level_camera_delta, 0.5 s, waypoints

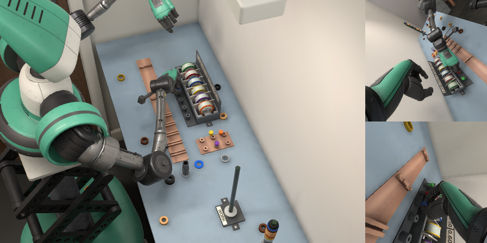R -24 1497 1268, 51 85 16, -31 0 95, 3, tips 15 36 123, 16 59 125, 4 50 111, -10 43 56, -22 42 51. L -53 1254 1369, 39 91 12, -30 1 95, 16, tips 15 -25 124, 15 -68 126, 6 -44 74, -10 -40 66, -21 -39 60. Base. Camera 1540, 0 80 60, 100 0 0

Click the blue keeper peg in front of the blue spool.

R501506497498500501497t502514495i503484494m500503502r500499500l501500500 L501501500500500500500t500500500i500500500m500500500r500500500l500500500 B500500500
